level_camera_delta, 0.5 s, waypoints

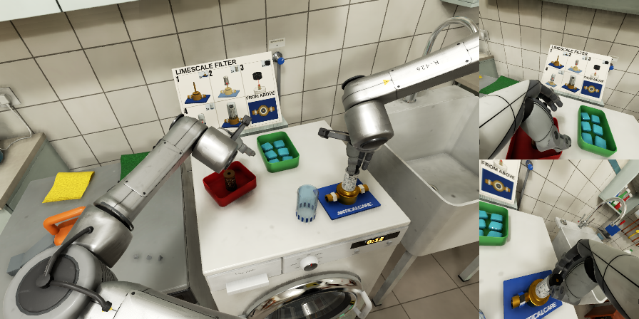R 265 523 530, 0 100 0, 51 0 86, 20, tips 15 29 134, 24 64 136, 6 65 136, -12 59 132. L -38 479 601, 52 73 45, 65 0 -76, 60, tips 12 -13 134, 25 -89 136, 7 -89 135, -11 -89 132. Base. Camera 663, -7 66 75, 99 10 0

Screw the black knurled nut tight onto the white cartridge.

R501501499499629499485t500517496i499491497m500492497r500500500 L500500500500500500499t500499500i500500500 B500500500
